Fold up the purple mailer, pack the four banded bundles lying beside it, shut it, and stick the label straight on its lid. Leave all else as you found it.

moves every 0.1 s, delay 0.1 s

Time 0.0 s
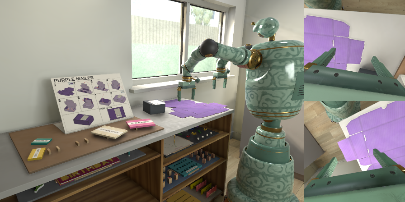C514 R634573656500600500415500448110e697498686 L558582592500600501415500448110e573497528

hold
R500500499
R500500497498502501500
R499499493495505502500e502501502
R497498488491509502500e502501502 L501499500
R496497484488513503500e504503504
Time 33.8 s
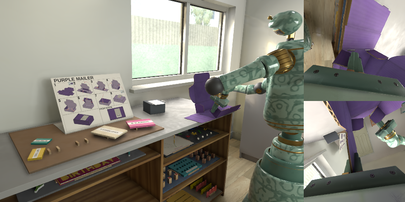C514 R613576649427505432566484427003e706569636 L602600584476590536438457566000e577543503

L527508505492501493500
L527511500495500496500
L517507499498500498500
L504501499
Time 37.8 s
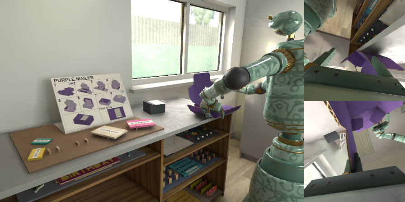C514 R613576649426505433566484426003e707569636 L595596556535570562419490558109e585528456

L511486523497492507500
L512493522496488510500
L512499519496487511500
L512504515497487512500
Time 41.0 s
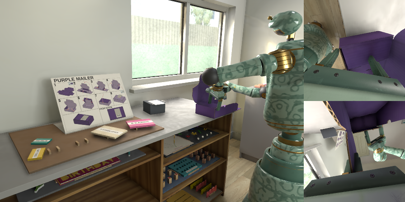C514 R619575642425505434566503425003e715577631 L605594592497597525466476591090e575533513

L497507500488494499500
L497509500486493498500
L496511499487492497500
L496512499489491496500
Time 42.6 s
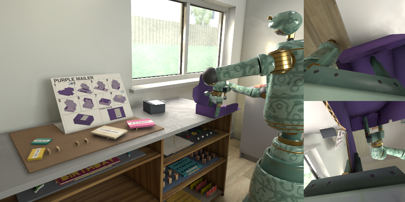C514 R619575642425505434566503425003e715577631 L602606587486599499487499599100e578534525

L493501499499518504500
L493500502499518505492
L493499504500518505500
L493498506501519504491
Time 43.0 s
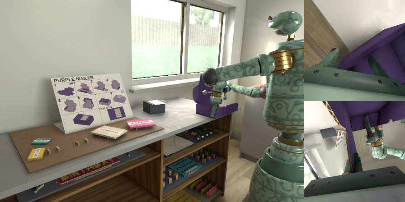C514 R619575642425505434566503425003e715577631 L599606588480598503514500599089e578534524

L492498507502519504500
L491498507502518505490
L490499510502518504500
L489499513502518504488
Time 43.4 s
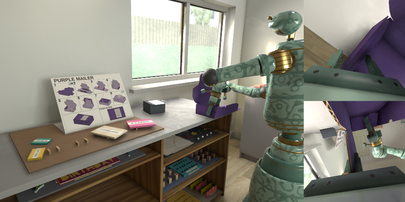C514 R619575642425505434566502425003e715577631 L596605591476596512542500591070e578535522

L486499517502518504500
L485499520503518504487
L485500522503518504500
L486500520503516504500
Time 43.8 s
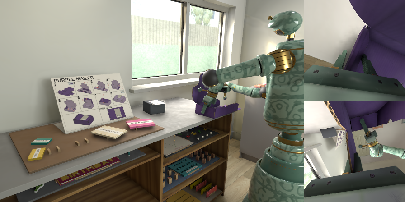C514 R619575642425505434566503425003e715577631 L590605598475594521565500576045e578536521

L491499513502510502500
L496499505501504501500
hold
hold
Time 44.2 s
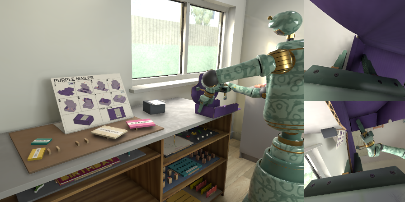C514 R619575642424504435565502424003e715577630 L587605603476593527574500567045e578536522

L499503500500503500500
L499506499500505500482
L498505497500504500500
L497502496499502500489
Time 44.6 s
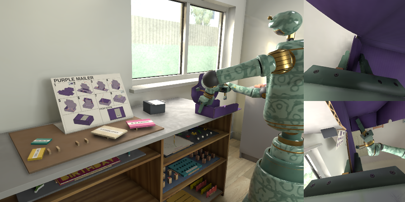C514 R619575642424505435565502424003e715577630 L587606603476593529577500564028e578537521

L496501496
L496502496
L496502496
hold
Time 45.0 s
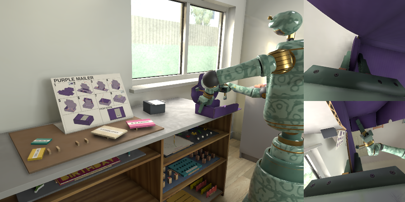C514 R619575642424505435565502424003e715577630 L586606602478593529578499563022e577537519

L497502497498500501490
L497502497498500501490
L498504498498500501491
L498504498498500501492
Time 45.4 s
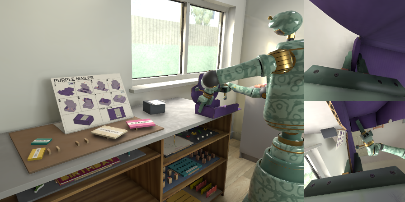C514 R619575642424505435565502424003e715577630 L585605602478593529578499563014e577537519

L500504499499500501495
R500500500 L500504499499500501495
R500500501 L500504499499500501495
L500504500
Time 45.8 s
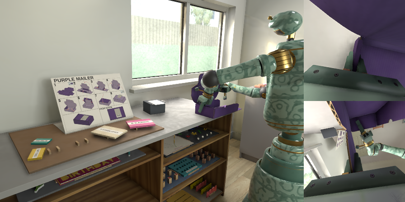C514 R619575642424505435565502424003e715577630 L585605602478593529578499563010e577537518

L499504501
L499505501503500504500
L499507500508500508500
L500508500512500510500
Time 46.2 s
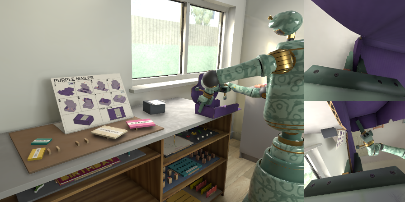C514 R619575642424505435565502424003e715577631 L585605602475592530578500563010e577537519

L501510500513500511500
L501510499510501508500
L503511497505501503510
L503512497503501502508
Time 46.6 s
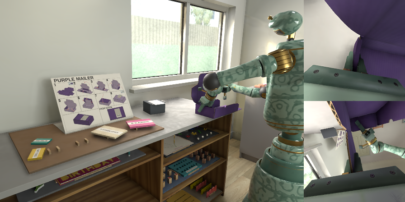C514 R619575642424505435565502424003e715577631 L584605603466585540577501563010e577540515

hold
hold
hold
L500509499
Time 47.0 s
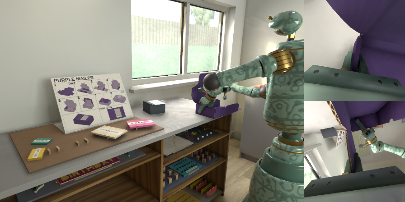C514 R619575642425505434566502425003e715577631 L585606602467585540578500563018e577540515

L500510498
L500512498
L500513498
L499513498503500503500
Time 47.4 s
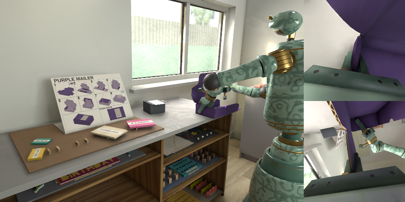C514 R619575642425505435566502425003e715576631 L585606602468586540578500563018e577540515

L499512499
hold
hold
hold
